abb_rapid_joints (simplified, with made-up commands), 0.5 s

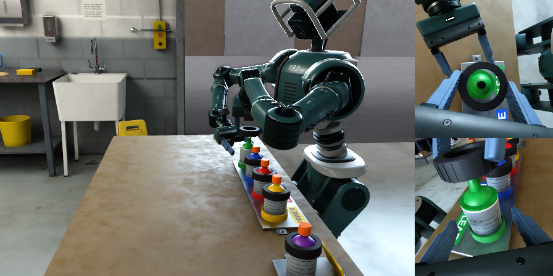R joints 80 41 -114 116 -21 30 -103, 275 28 59, -37 87 -33, 92 39 1, 82. L joints 75 49 -69 140 -81 75 -15, 260 60 147, -12 -48 -87, -97 25 0, 67. Torso joints 388. Base. Camera 507 1292 490, -8 -95 -29, -100 8 1
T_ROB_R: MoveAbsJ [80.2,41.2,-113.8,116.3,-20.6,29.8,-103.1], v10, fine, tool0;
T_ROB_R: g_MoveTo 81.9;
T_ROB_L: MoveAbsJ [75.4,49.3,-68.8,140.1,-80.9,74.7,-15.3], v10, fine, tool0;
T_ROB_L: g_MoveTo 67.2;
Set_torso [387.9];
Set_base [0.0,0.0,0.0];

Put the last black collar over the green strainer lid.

T_ROB_R: MoveAbsJ [78.2,37.4,-113.8,115.8,-21.4,26.0,-102.6], v60, fine, tool0;
T_ROB_L: MoveAbsJ [71.1,50.1,-71.6,139.9,-85.9,72.6,-17.9], v60, fine, tool0;
T_ROB_L: g_MoveTo 57.3;
Set_base [-0.2,0.1,0.0];
